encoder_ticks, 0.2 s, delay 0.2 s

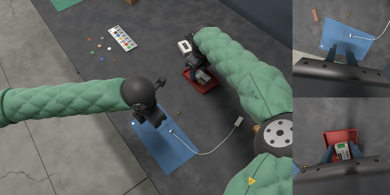R joints -64 139 37 68 123 -67 -30, 944 -517 21, 0 0 -100, 66 -75 0, 51. L joints 93 -1 -87 87 -95 85 -141, 699 -339 99, 12 -13 -98, -76 -65 0, 30. Torso joints 556. Camera 344 -375 802, 53 7 -84, 0 -100 -9
1317,3635,2474,2824,3447,1286,1712,51,3101,2032,1061,3034,970,3016,444,30,556

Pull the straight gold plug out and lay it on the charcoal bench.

1380,3627,2480,2842,3450,1229,1720,60,3101,2032,1061,3034,969,3016,445,30,557
